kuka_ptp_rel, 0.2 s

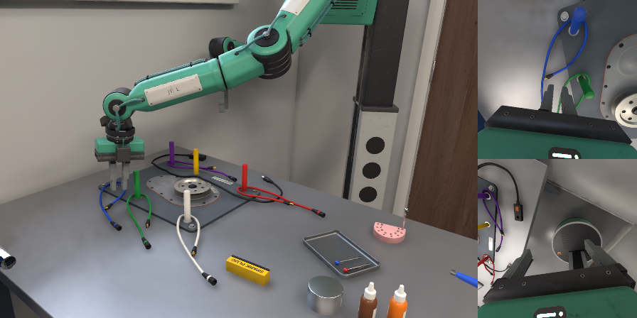R joints 23 7 -56 97 30 -99 60, 423 56 150, -6 14 -99, 0 -99 -14, 110. L joints 35 40 -33 47 50 -67 -65, 631 572 65, 10 4 -99, -84 -53 -11, 16. Torso joints 888. Camera 262 1478 500, 7 -93 -36, -100 -8 2

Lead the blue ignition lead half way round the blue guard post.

L: PTP_REL {A1 -1.77, A2 3.90, A3 1.04, A4 9.34, A5 0.60, A6 -5.02, A7 4.08}
L: GRIP(46.1)
